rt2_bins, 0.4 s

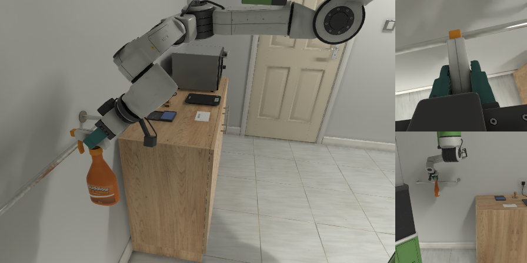R 548 597 266, 54 51 -67, 68 -73 0, 28. Camera -32 710 584, 70 -53 -47, -58 -81 4

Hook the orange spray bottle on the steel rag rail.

0 134 139 128 128 128 129 254
